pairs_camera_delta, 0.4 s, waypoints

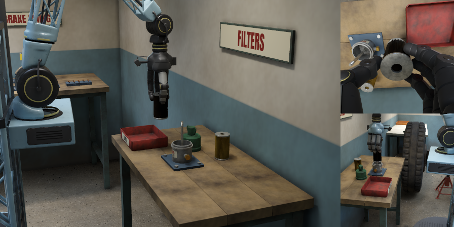R -39 -71 1706, 1 97 26, -22 -25 94, 52, tips 0 -39 176, 30 20 178, 0 36 178, -30 20 178. Camera 616, 0 -96 -26

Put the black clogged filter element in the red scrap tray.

position x=-80 y=+45 z=+131 rotation rx=+0.4 ry=-0.1 rz=+0.1 grip=-15 thumb thumb_x=+0 thumb_y=+9 thumb_z=-1 index index_x=+0 index_y=-6 index_z=-2 middle middle_x=+0 middle_y=-5 middle_z=-1 ring ring_x=+0 ring_y=-6 ring_z=-2
